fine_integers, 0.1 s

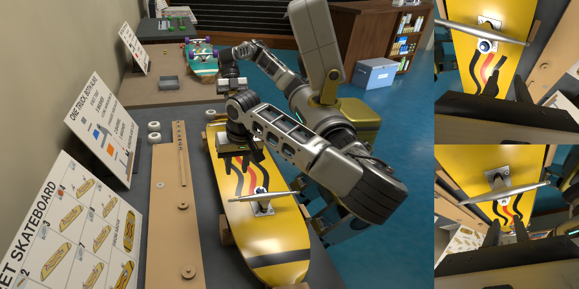R 319 -98 182, -6 61 -79, -99 -10 -1, 29. L 351 226 180, 2 -20 -98, 99 10 0, 33. Base. Camera 432 802 645, -4 -83 -56, -100 6 -1
31923,-9818,18243,-19463,17481,6607,2888,35057,22564,18033,19970,22165,-2111,3314,0,0,0

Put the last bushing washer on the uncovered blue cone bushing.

31876,-9943,20368,-19473,17484,6636,2888,40495,19980,16236,20209,22410,-1581,3314,-5,-5,-1
